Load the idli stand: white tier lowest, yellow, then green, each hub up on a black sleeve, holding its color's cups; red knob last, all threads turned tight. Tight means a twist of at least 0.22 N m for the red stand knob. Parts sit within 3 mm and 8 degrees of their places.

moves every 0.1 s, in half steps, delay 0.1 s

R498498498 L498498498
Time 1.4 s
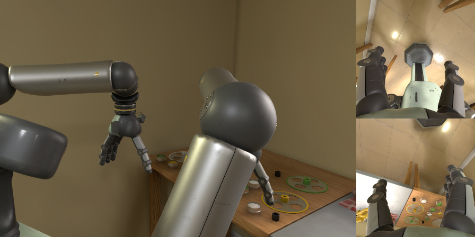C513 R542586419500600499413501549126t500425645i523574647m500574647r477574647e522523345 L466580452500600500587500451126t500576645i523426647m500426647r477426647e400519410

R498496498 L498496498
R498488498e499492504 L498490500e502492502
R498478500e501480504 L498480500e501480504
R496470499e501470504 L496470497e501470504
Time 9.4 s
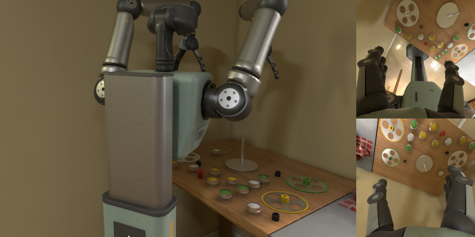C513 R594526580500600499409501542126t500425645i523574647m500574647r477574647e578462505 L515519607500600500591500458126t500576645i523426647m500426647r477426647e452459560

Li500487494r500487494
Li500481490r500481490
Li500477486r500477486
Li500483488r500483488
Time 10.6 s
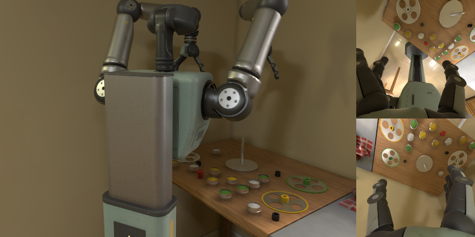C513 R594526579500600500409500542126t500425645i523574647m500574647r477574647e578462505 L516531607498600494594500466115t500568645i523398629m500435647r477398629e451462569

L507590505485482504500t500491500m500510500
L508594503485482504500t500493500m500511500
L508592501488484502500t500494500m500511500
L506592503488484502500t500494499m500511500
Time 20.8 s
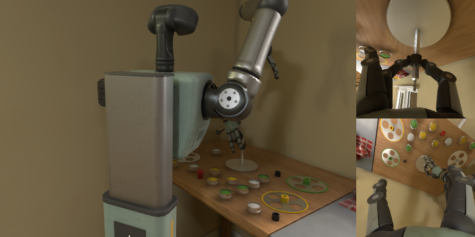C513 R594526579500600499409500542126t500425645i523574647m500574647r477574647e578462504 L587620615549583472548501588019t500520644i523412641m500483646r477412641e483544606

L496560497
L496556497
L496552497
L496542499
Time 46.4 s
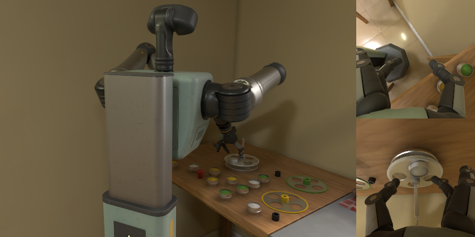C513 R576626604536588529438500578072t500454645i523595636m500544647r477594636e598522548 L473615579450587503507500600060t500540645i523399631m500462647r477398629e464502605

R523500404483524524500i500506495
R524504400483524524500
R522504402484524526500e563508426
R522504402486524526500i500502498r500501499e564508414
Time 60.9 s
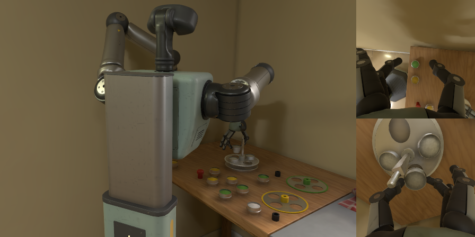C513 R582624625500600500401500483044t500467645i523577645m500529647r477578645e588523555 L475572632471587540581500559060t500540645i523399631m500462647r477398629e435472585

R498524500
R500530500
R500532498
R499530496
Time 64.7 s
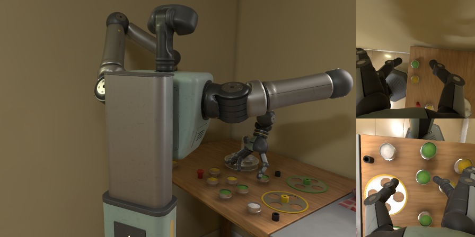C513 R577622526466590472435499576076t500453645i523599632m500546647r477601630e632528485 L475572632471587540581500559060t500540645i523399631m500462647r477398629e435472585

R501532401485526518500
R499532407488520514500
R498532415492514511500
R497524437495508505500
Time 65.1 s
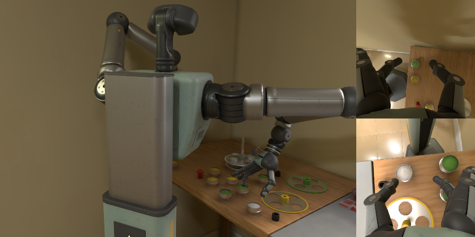C513 R577629507452583471447499584076t500453645i523599632m500546647r477601630e632536468 L475571631471587540581500559060t500540645i523399631m500462647r477398629e435472585

R496516459
R497508481
R499502496
hold
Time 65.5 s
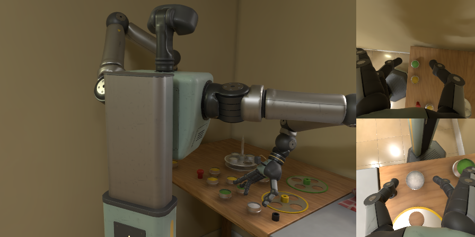C513 R576632500450582471449499586076t500453645i523599632m500546647r477601630e630541458 L475572632471587540581500559060t500540645i523399631m500462647r477398629e435472585

hold
hold
hold
R496498499
hold
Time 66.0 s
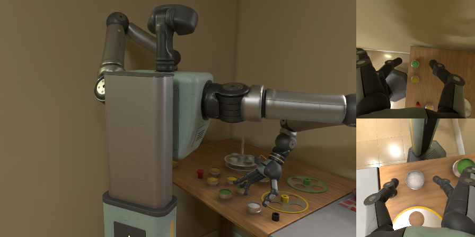C513 R576632500450582471449500586076t500453645i523599632m500546647r477601630e630540458 L475572632471587540581500559060t500540645i523399631m500462647r477398629e436472585

R496498499
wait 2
R496506497t500501500i500504497m500499500
R495514495t500504500m500495500
R495524495t500508500m500492500
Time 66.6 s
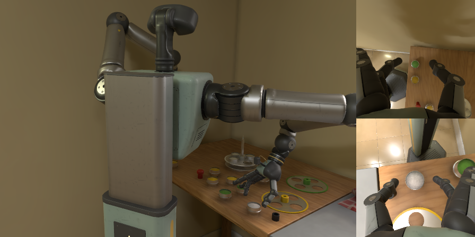C513 R576633500450582471449500586075t500453645i523600631m500546647r477601630e630540458 L475572632471587540581500559060t500540645i523399631m500462647r477398629e436472585

R494530497t500510500m500489500e503510510 Le501502504
R496526497t500511500m500489500
R496516497t500511500m500489500
Rt500502499m500496499r500501499
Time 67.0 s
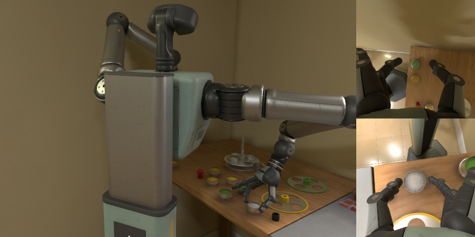C513 R576639499450582470449500586050t500464645i523602629m500532647r477601630e631542460 L475572632471587540581500559060t500540645i523399631m500462647r477398629e435472585

Rt500506499i500497502m500490498r500499500
Rt500510498i500494505m500485496r500496503
Rt500512498i500494505m500484496r500494505
Rt500512497i500494505m500484496r500495504
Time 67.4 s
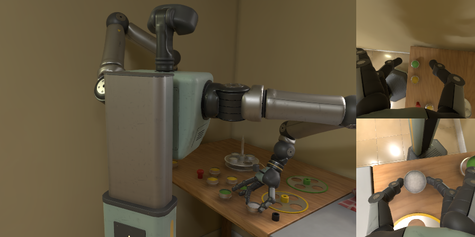C513 R575639499450582470449500586045t500466645i523599632m500529646r477596635e631542460 L475572632471587540581500559060t500540645i523399631m500462647r477398629e435472585

Ri500494505r500496503
Rt500512498i500493505r500496502
Rt500511498i500493504r500497502
R498496500
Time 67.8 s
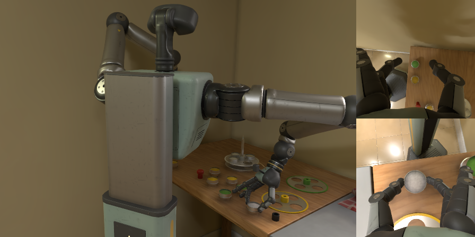C513 R575639499450582471449500586044t500467645i523590639m500529646r477589639e631542460 L475572632471587540581500559060t500540645i523399631m500462647r477398629e435472585

R498488500500500498500i500494504r500495503
R498476500i500493504r500496502
R498452502500502500500
R499436510500506500500i500497501r500497502
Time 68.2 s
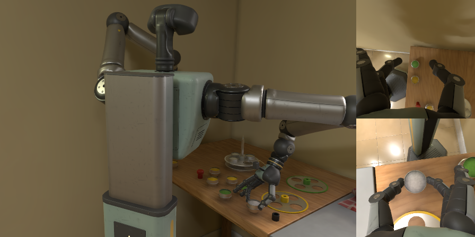C513 R576634499451582471449500586044t500467645i523582643m500529646r477585642e630542458 L475572632471587540581500559060t500540645i523399631m500462647r477398629e435472585

R505446537500518500500i500498501r500496502
R513466566500532500500i500497501
R516482587500540500500
R519490597500546502500i500497501r500498501
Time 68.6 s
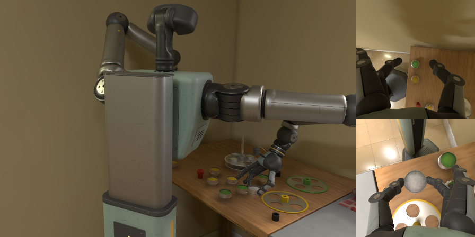C513 R578626510447582480464500593044t500467645i523579644m500529646r477582644e630541456 L475571631471587540581500559060t500540645i523399631m500462647r477398629e435472585

R519492599500548502500
R517494599500546500500
R517492599500546500500e508490531
R517492599502548500500e504490527
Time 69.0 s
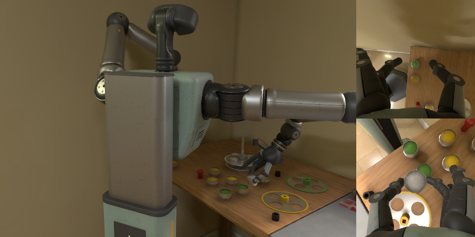C513 R582625535442582501503501600044t500467645i523578645m500529646r477580644e632539464 L475572632471587540581500559060t500540645i523399631m500462647r477398629e435472585

R517492599502548498500e504494527
R517494599500548498500e508496533
R515494599502548500500e503498535
R515492599502548500500e505496537
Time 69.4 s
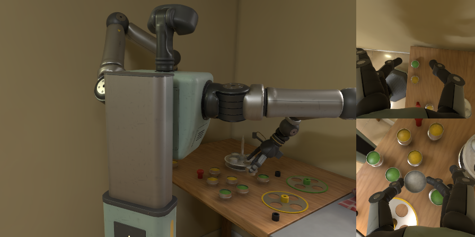C513 R587624558447582522538500592044t500467645i523578645m500529646r477580644e633538471 L475572632471587540581500559060t500540645i523399631m500462647r477398629e435472585

R515492597500548500500
R515494599500548498500
R515494599502548498500
R515494599502546498500
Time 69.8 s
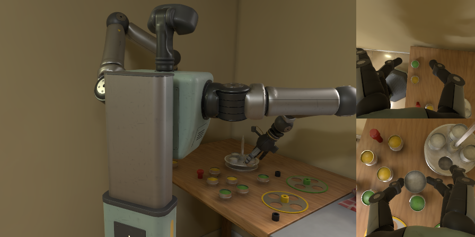C513 R591623580458582539569500573044t500467645i523578645m500529646r477580644e633538481 L475572632471587540581500559060t500540645i523399631m500462647r477398629e435472585

R513494595502542500500
R512496586500534500500e493496568
R509500564500520498500
R504502541502508498500
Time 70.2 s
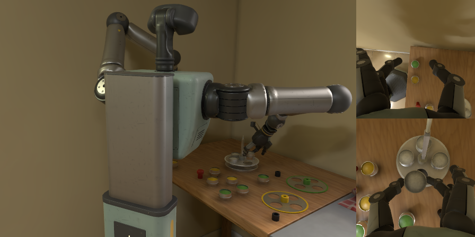C513 R594622598468582548584500555044t500467645i523578645m500529646r477580644e632538492 L475572632471587540581500559060t500540645i523399631m500462647r477398629e435472585

R500502516
R500498502
hold
hold
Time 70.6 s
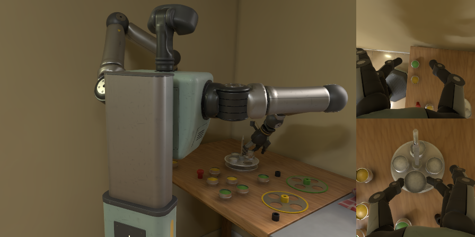C513 R595623601470582549585499553044t500467645i523578645m500529646r477580644e632538496 L475572632471587540581500559060t500540645i523399631m500462647r477398629e435472585

R498506500
R498514502
R498524502
R498530502500500502500
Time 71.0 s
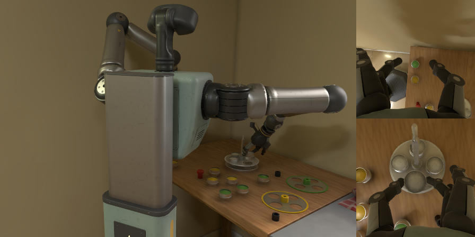C513 R595625602470582549585499553044t500467645i523578645m500529646r477580644e632539497 L475572632471587540581500559060t500540645i523399631m500462647r477398629e435472585

R500532500
R500528500
R498518498
R498508498
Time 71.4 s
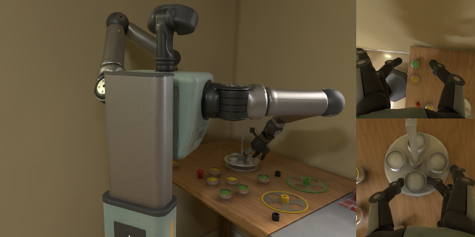C513 R595633602469582549585500553044t500467645i523578645m500529646r477580644e631542499 L475572632471587540581500559060t500540645i523399631m500462647r477398629e435472585

R498502498
hold
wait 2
Rt500506499m500492498
R498498498498500498500t500499500m500499500
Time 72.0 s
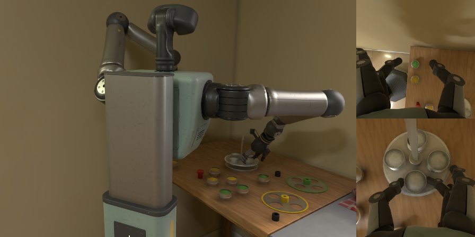C513 R595633602469582549585500553044t500467645i523578645m500529646r477580644e631543499 L475572632471587540581500559060t500540645i523399631m500462647r477398629e435472585

Rm500501500
Rt500499500
Rt500499500m500501500
R498494500t500499500
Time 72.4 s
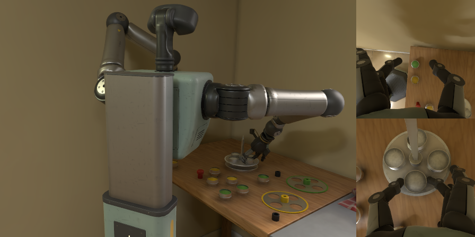C513 R595633602470582548585500553048t500465645i523578645m500531646r477580644e631542499 L475572632471587540581500559060t500540645i523399631m500462647r477398629e435472585

R498480500t500495500i500502499m500505500r500501499
R498464498t500492500i500512494m500508500r500512493e500478498
R503458496494496497500t500494500i500514492r500516490
R507460495487488492500i500514492r500515490
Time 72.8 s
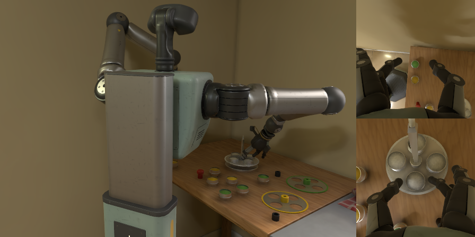C513 R595628602470582548584500554058t500461645i523584642m500537646r477586641e631540498 L475572632471587540581500559060t500540645i523399631m500462647r477398629e435472585

R515476492478476483500i500513491r500512491
R522492489473470476500i500510492
R524500489469468474500i500508494m500501500r500505496
R524502487470466470500
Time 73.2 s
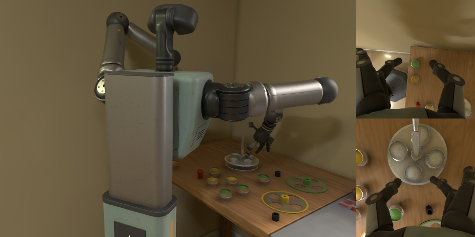C513 R600625599476594524571500570063t500459645i523600631m500539646r477601631e627531511 L475572632471587540581500559060t500540645i523399631m500462647r477398629e435472585

R522502485474466468500
R522502485476466466500r500501499e453464576
R522502485477466464500e449466574
R522502485479466465500e451472566
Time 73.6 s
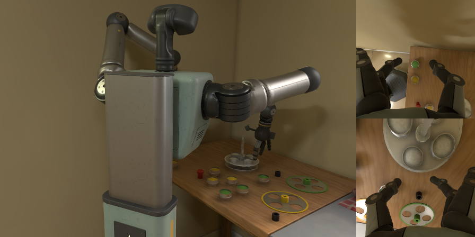C513 R606626596496600502550500587063t500459645i523602629m500540646r477602630e618523526 L475572632471587540581500559060t500540645i523399631m500462647r477398629e435472585

R521504483481468463500
R523504483485466462500
R523504481487466460500
R523506479489466460500
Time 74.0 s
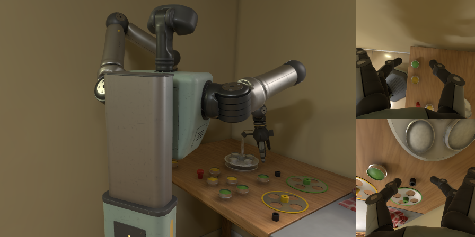C513 R612627592525596493527500596063t500459645i523602629m500540646r477602629e610519536 L475572632471587540581500559060t500540645i523399631m500462647r477398629e435472585

R521506481491466460500
R521506479495468461500
R528510476498474467500
R536516473499482478500e495506507
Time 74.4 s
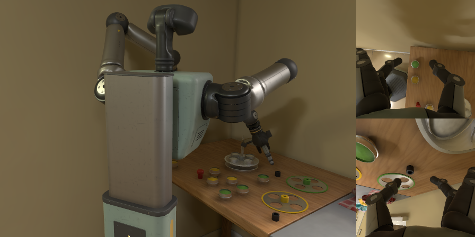C513 R617628589550587497505501600063t500459645i523602629m500540646r477602629e606518540 L475572632471587540581500559060t500540645i523399631m500462647r477398629e435472585

R536518473500490488500
R529514478
R516508488
hold
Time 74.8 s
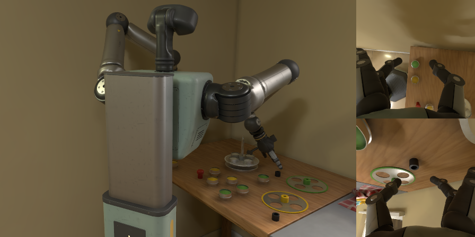C513 R624631584556583500499501600063t500459645i523602629m500540646r477602629e607519539 L475572632471587540581500559060t500540645i523399631m500462647r477398629e435472585

hold
R498498498
hold
hold
hold
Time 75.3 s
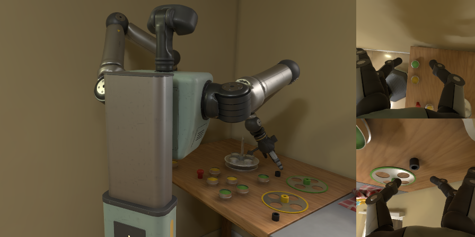C513 R624632584556583500499501600063t500459645i523602629m500540646r477602629e608519539 L475572632471587540581500559060t500540645i523399631m500462647r477398629e435472585

R500498498
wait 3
R500510498t500503500m500497500
R502522498t500507500m500493500e506528503
R502538498t500510500m500490500e512544500
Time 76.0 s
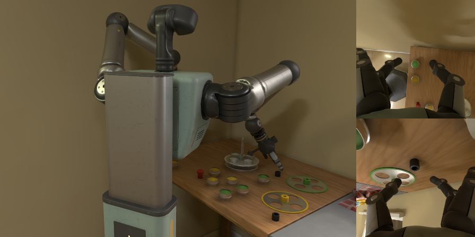C513 R624634584556583500499501600058t500461645i523602629m500537646r477602629e608521539 L475572632471587540581500559060t500540645i523399631m500462647r477398629e435472585

R502546498t500512500m500489500
R500540498t500512500m500488500
R498524498t500512500m500488500e501528504
R498510498t500512500m500488500e504518499
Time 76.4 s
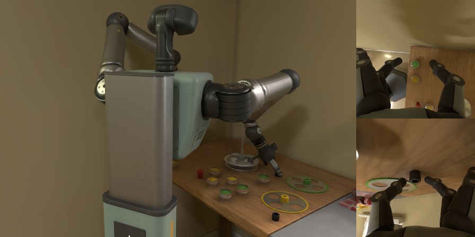C513 R625642584556583500499501600032t500474645i523602629m500524647r477602629e609529540 L475572632471587540581500559060t500540645i523399631m500462647r477398629e435472585

Rt500503499m500496499r500499501
Rt500506498i500498502m500491497r500496503
Rt500509497i500494505m500487495r500494505
Rt500510497i500494505m500487495r500494505
